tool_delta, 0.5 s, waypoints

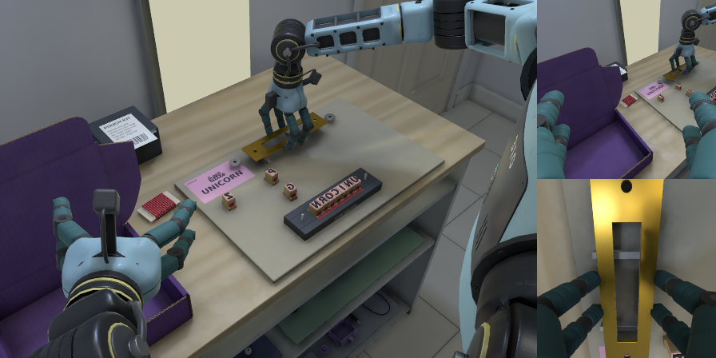R 42 670 861, -1 100 0, 64 1 -76, 46, tips 19 -31 130, 19 32 131, -19 32 131, -19 -31 131. L -150 401 356, -14 34 93, 99 12 10, 112, tips 19 66 131, 19 -66 131, -19 -66 131, -19 66 131. Base. Camera 720, 1 68 73, 100 -1 0

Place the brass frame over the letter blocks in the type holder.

R463651474499501500485t500514497i500476493m500476493r500523494 L500500500 B500500500
